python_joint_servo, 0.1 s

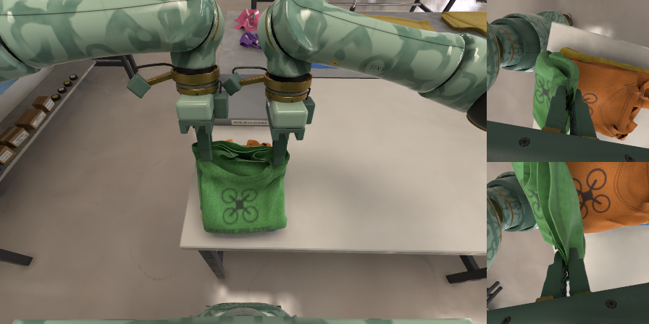R joints 95 23 -80 103 148 -127 37, 403 -66 197, -25 -1 -97, 97 0 -25, 6. L joints 106 24 -91 102 149 -114 26, 409 69 204, -26 0 -96, 96 0 -26, 7. Torso joints 291. Base. Head 0 54. Camera 159 0 516, 59 0 -81, 0 -100 0
right.servo_j([1.666, 0.410, -1.399, 1.805, 2.590, -2.218, 0.649])
right.gripper.move(0.006)
left.servo_j([1.842, 0.425, -1.593, 1.777, 2.595, -1.995, 0.452])
left.gripper.move(0.007)
torso.move(0.291)
base.move(0.000, 0.000, 0.000)
head.move(-0.002, 0.942)

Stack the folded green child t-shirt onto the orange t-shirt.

right.servo_j([1.628, 0.389, -1.402, 1.717, 2.571, -2.235, 0.590])
right.gripper.move(0.004)
left.servo_j([1.801, 0.405, -1.600, 1.689, 2.582, -2.013, 0.394])
left.gripper.move(0.008)
